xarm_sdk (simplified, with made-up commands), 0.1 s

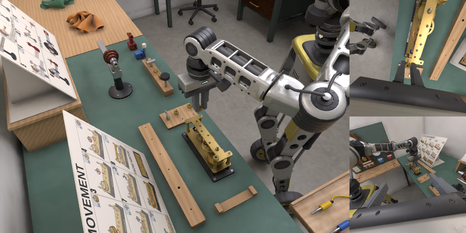R 411 -125 1195, -6 93 -35, 100 7 1, 110. L 446 254 970, -1 0 -100, 92 40 0, 15. Base. Camera 505 816 1536, 2 -68 -73, -100 4 -6
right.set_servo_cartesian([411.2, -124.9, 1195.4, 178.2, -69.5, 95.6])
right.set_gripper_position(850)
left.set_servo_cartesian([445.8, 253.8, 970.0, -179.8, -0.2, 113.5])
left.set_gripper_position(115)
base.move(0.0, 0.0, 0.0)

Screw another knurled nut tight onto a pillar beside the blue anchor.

right.set_servo_cartesian([411.1, -124.8, 1195.5, 178.2, -69.5, 95.6])
left.set_servo_cartesian([445.8, 253.8, 966.0, -179.8, -0.1, 113.4])
left.set_gripper_position(0)
base.move(-0.2, 0.0, 0.0)
